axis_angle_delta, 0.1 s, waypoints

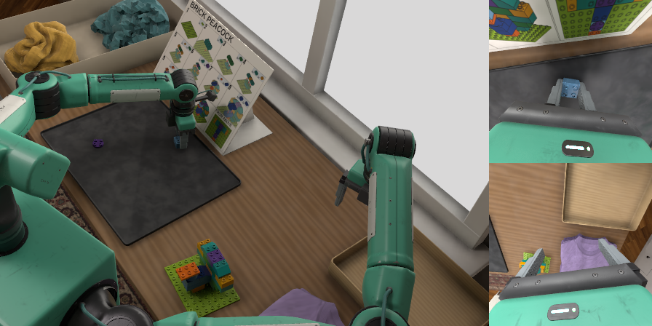R 623 -417 278, -1 0 -100, 0 -100 0, 110. L 740 186 20, 0 0 -100, -57 -82 0, 31. Camera -204 -578 1225, 60 34 -73, 58 -81 10

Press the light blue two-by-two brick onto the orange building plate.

right position: 0.0 0.0 0.0; rotation: -0.42 -0.90 0.10 0.2
left position: -0.5 -0.5 1.1; rotation: -0.19 -0.38 -0.91 0.5; gripper: 0.0
